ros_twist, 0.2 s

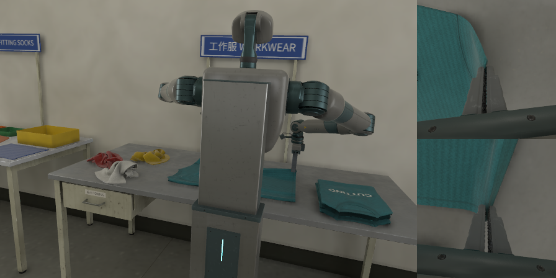R 625 -208 866, 9 0 -100, 100 2 9, 5. L 697 302 941, 5 0 -100, 100 2 5, 3. Base. Camera -1032 -194 1375, 93 29 -22, 30 -95 5

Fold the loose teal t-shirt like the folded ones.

right_twist: {linear: {x: -0.037, y: -0.001, z: 0.024}, angular: {x: -0.02, y: -0.16, z: 0.00}}
right_gripper: {position: 0.007}
left_twist: {linear: {x: -0.113, y: -0.004, z: 0.076}, angular: {x: 0.01, y: -0.06, z: 0.00}}
left_gripper: {position: 0.000}
cmd_vel: {linear: {x: 0.000, y: 0.000}, angular: {z: 0.00}}
